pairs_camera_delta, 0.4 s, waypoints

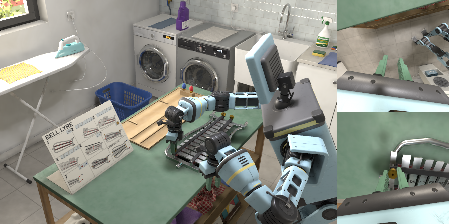R 29 191 1764, 0 85 52, 33 -49 81, 23. L 176 290 1360, -1 85 52, 89 -23 39, 29. Base. Camera 1145, 0 -86 -51

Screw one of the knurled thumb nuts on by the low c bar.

R: position x=+1 y=+6 z=+4 rotation rx=+0.0 ry=+0.1 rz=-0.1 grip=-6 | L: position x=+0 y=+0 z=+0 | base forward=+0 left=+0 turn_left=+0.0
